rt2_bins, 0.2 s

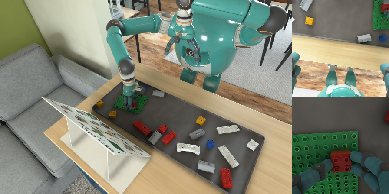R 593 -162 35, 5 2 -100, 99 14 5, 25, tips 0 -20 144, 12 22 146, -12 22 146. L 437 33 293, 0 0 -100, 0 -100 0, 126, tips 0 75 145, 12 -74 147, -12 -74 147. Base. Camera 1089 293 775, -56 -41 -72, -52 85 -8

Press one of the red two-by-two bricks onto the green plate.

0 129 128 132 128 128 128 235 128 116 135 128 138 133 128 137 132 132 137 111 128 128 125 8 128 122 128 128 134 128 128 134 128 128 128 128
